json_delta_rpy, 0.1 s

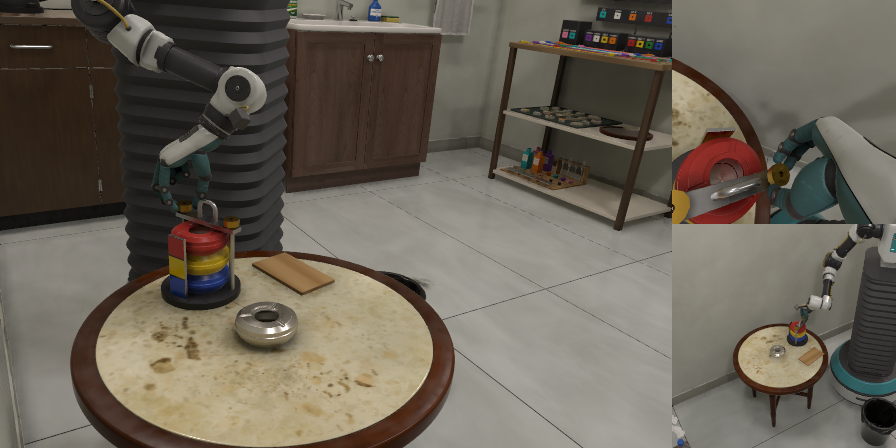R 138 -475 656, 0 0 -100, -87 -49 0, 23, tips 15 27 124, 24 65 125, 7 65 125, -10 43 56, -22 41 51. Base. Camera 582 -1371 1030, -17 91 -38, 98 21 6

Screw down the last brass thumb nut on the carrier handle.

{"arm": {"position": {"x": -0.4, "y": 0.1, "z": -0.2}, "rotation": {"roll": -0.1, "pitch": -0.1, "yaw": 11.2}, "grip": 0.27}}
